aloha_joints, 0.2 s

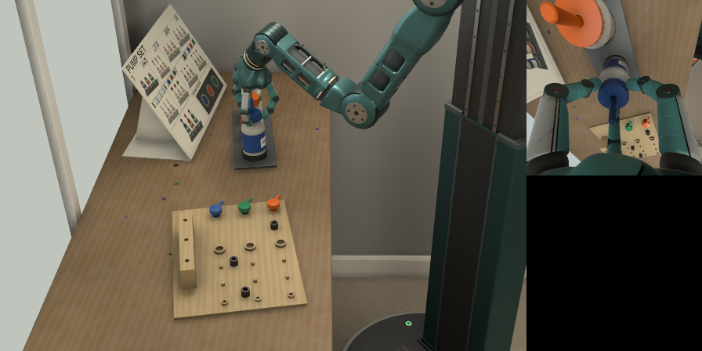R joints 62 21 101 -10 -81 -166, 287 -427 129, 3 -3 -100, -21 98 -3, 43, tips 0 -31 151, 25 14 151, -26 15 151. Torso joints 779. Base. Camera 1084 1072 1094, -40 -73 -56, -86 51 -5
[1.083, 0.371, 1.761, -0.172, -1.417, -2.892, 0.29, 0.000, -0.031, 0.151, 0.025, 0.014, 0.151, -0.026, 0.015, 0.151, 0.779, 0.000, 0.000, 0.000]

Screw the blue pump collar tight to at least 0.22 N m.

[1.100, 0.362, 1.771, -0.109, -1.398, -2.961, 0.16, 0.000, -0.003, 0.138, -0.008, -0.005, 0.130, 0.008, -0.005, 0.130, 0.779, 0.000, 0.000, 0.000]
